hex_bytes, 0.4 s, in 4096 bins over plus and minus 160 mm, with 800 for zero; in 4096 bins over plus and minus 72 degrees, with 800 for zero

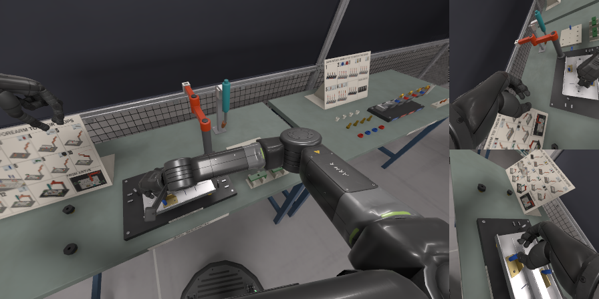R -225 511 261, -9 99 7, -93 -11 35, 16, tips 14 33 123, 24 64 125, 6 64 125, -10 41 66, -21 40 59. L -425 246 319, 0 100 0, -44 0 -90, 12, tips 15 -33 125, 24 -60 126, 6 -61 125, -10 -40 66, -22 -39 60. Base. Head -9 47. Camera 617, 0 73 68, 100 0 0

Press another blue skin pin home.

7F183D72C800800800B908087EE8058008008008008008008008008008008008007EC7F080C800800800DF3800800800800800800800800800800800800800800800800800800800800
